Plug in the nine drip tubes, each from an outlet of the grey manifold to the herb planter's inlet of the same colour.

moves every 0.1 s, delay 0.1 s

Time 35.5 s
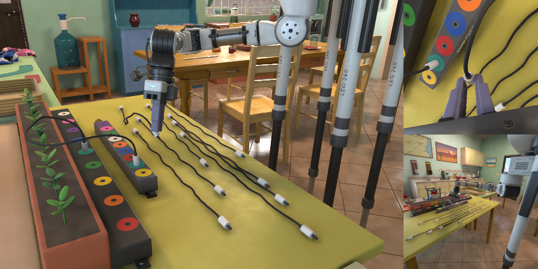C522 R471583460484595474513529595013e490535565

R480495502509482526500
R480497501509482526500e498478497
R479500500509483526500
R478503500509484525500
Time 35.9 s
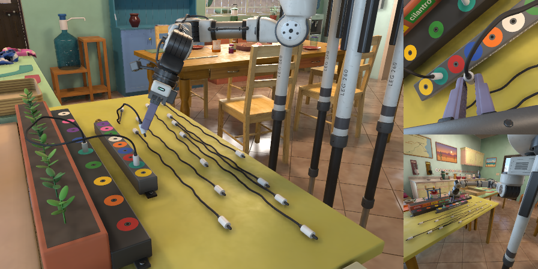C522 R462582460454586477479514597013e489526564

R477506498507487519500
R477509496504491513500
R482510496502495507500e499501495
R488509497
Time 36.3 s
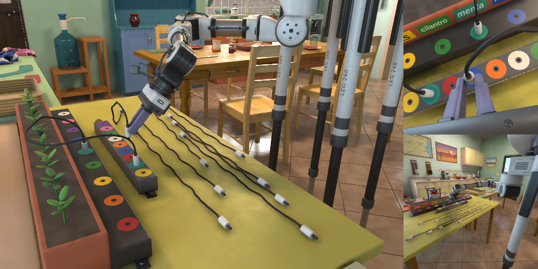C522 R453586459441577475463501593013e489525563

hold
R498501500
hold
hold
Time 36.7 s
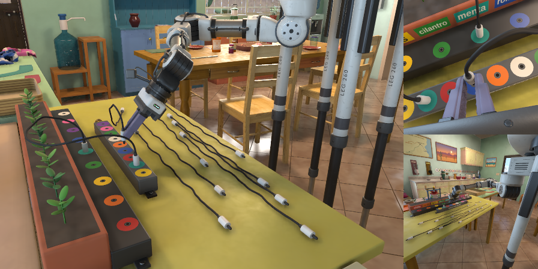C522 R452587458440576475463501593013e489526562

hold
R500504500
R500508500
R500510499
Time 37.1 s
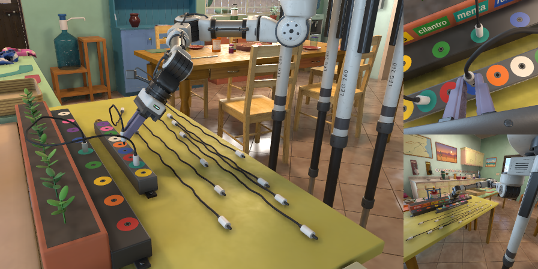C522 R452588458440576475463501593013e489527562

R500510499
R500508500
R500508501
R500509500
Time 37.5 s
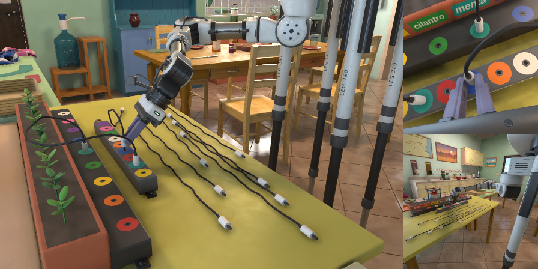C522 R452592458440576475463501593013e489529562

R500511500
R500515500e500505498
R499519500
R500520500
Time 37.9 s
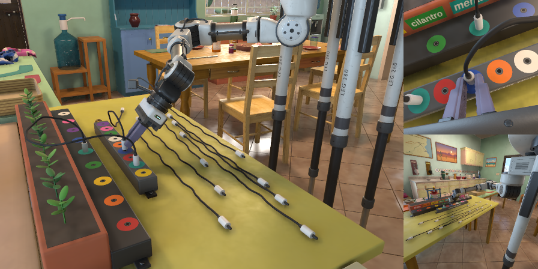C522 R452594458439575474463501593013e489531562

R499522500
R499523500
R499520500
hold
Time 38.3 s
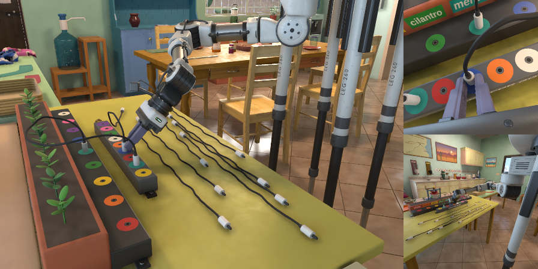C522 R452595458438574474463501593013e489532562

R500517500
R500508500
R500498500e499492499
R500496500e499491499
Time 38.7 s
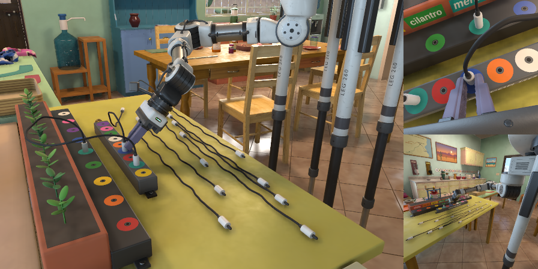C522 R452595458440576475463501593013e489531562

hold
hold
hold
R500500500500500500500
hold
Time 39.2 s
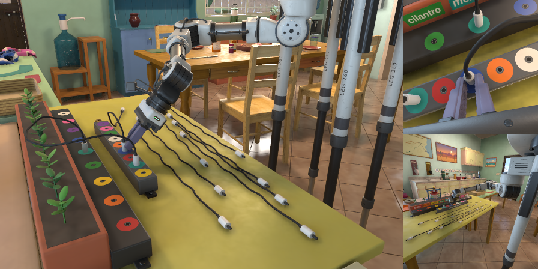C522 R452595458441577475463501593013e489530561

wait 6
R500500500500500500510
hold
hold
hold
hold
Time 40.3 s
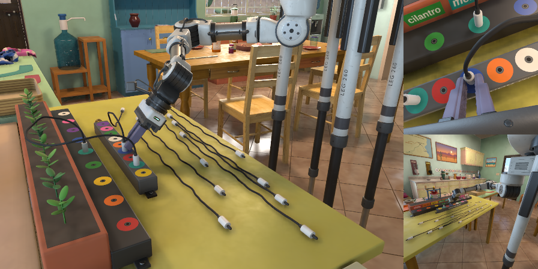C522 R452595458441577475463501593023e489530561

hold
hold
R504496502
R510490504
R517481512501499500500
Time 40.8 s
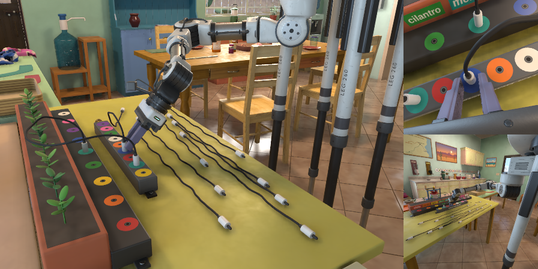C522 R453594459441577475463501593023e489529563

R524473522503498499500e505479522
R520473534508495496500
R508479545514490492500
R496488550519486489500e514464529
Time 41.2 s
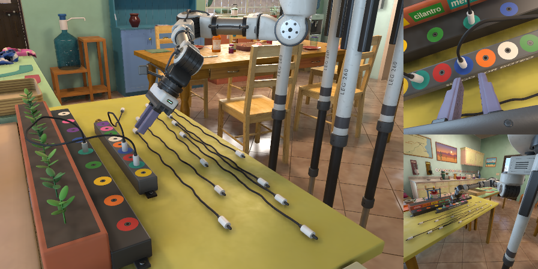C522 R461583470445581479458495590023e492519574

R489494550523483487500e512466518
R486498547525482486500e508472508
R484500546525482485500e505478502
R482502545524483486500e502484497
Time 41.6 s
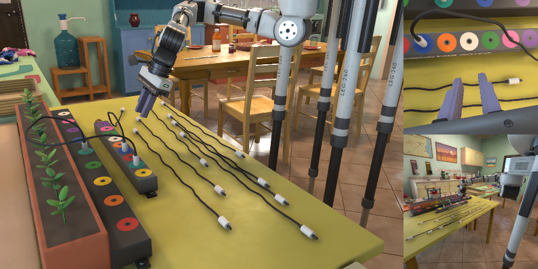C522 R456581490464593497435477572023e496507579

R481503545524483486500e499489492
R481504544525482486500e496492487
R480505544525482487500e495494484
R480506544525482487500e494497483
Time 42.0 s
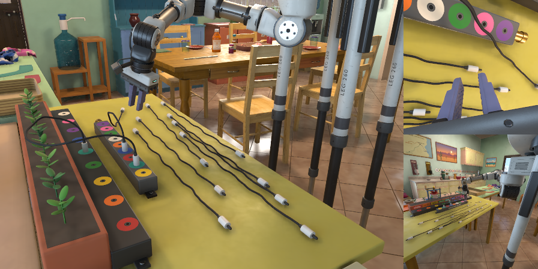C522 R447583509480595523414472543023e495503575

R480506543524482487500e493500482
R480506543524482487500e493502482
R479508544525483487500e493505481
R478509544524483487500e493507482
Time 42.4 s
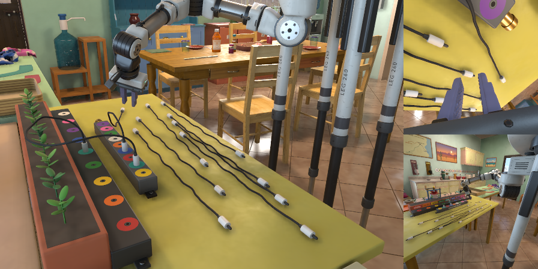C522 R439586528488585552402480510023e493504567

R477509546523483488500e494508486
R477510547519486490500e497508494
R478511545513490493500
R482510536508494497500
